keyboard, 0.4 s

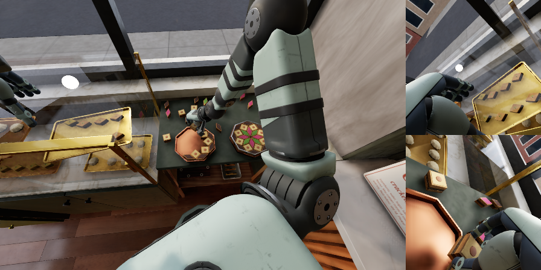R -41 560 394, 1 100 1, -80 0 60, 18, tips 12 19 105, 12 62 105, 5 37 58, -8 35 51. L -352 222 209, 0 100 0, 50 0 -87, 81, tips 13 10 103, 18 -89 104, 3 -89 105, -11 -90 102. Base. Head -30 58. Camera 615, 0 85 53, 100 0 0

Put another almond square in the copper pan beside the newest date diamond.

R> a3 f4 s6 e4 x15
